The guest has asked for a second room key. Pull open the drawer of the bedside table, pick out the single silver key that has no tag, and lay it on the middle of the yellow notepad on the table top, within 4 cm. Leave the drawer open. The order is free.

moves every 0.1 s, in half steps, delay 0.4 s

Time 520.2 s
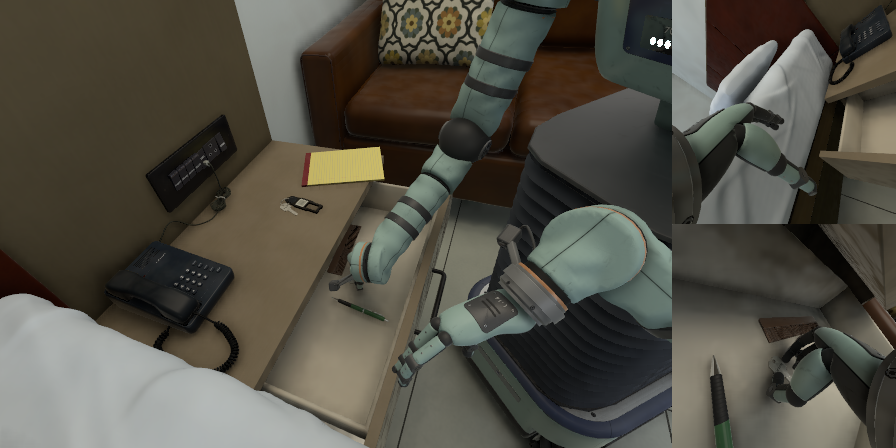C544 R493674381495600499482500598009t514523590i516553591m505537556e550594398 L519604299469594487587534536080t513510603i518411604m503411605e613595276

R536420512502500498500m500501499e558508511
R536408525e564506508
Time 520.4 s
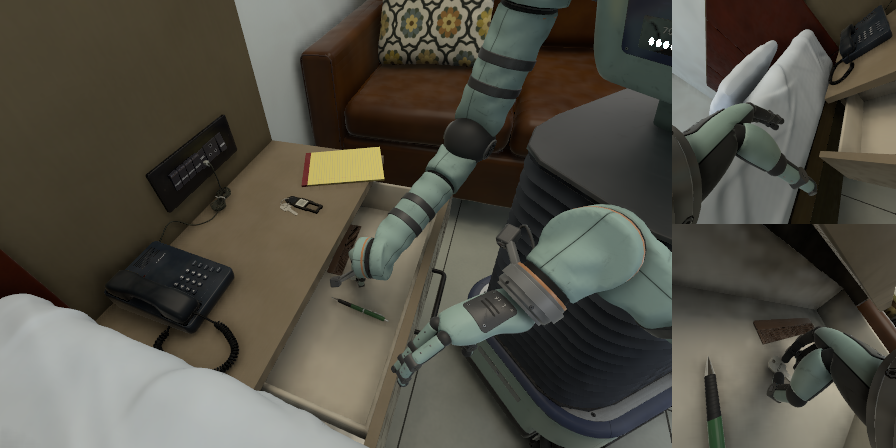C544 R495670381495600499482500598009t514524590i516553591m505537555e553595400 L518604299469594487587534536080t513510603i518411604m503411605e613595276

R529404542502500498500e558504511
R521408557e545500515
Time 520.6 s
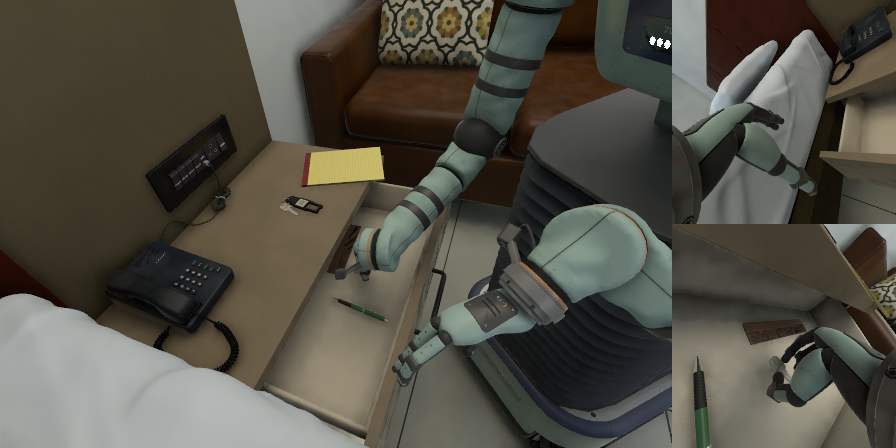C544 R498664381495600499482500598009t514524591i516553592m505537554e559596402 L519604299469594487587534536080t513510603i518411604m503411605e613595276

R509418571502500498500e528498522
R497428582e513498528
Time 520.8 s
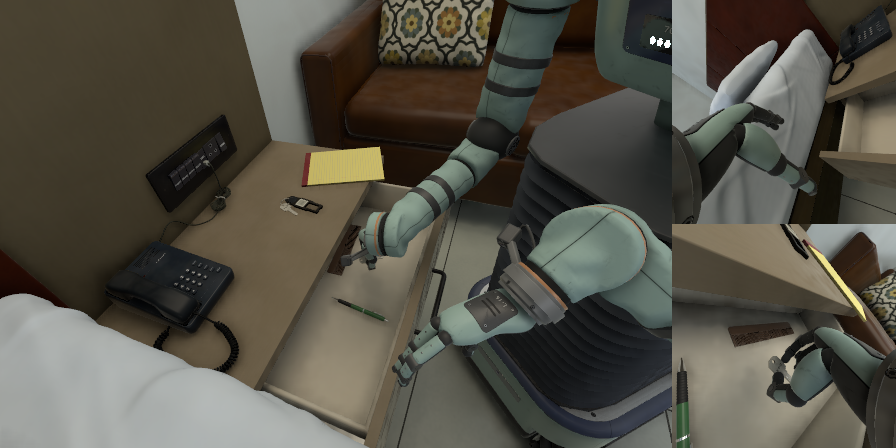C544 R502655383496600499482500598009t514524591i516553592m505537553e565597403 L519604299469594487587534536080t513510603i518411604m503411605e613595275

R486440591504500497500e499498535
R481452596e488498542
